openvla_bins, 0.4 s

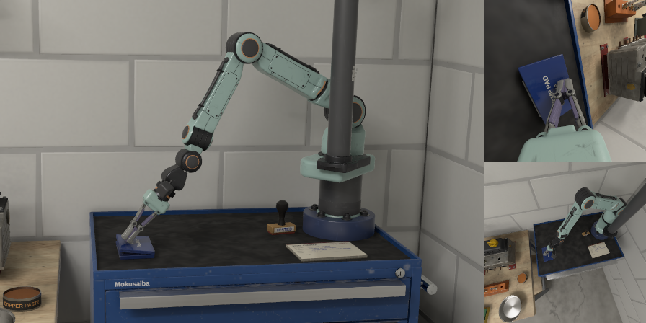R -238 155 1711, -61 78 -13, -73 -62 -30, 0. Camera 526, 3 -98 -19

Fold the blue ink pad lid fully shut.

128 133 129 128 128 128 0
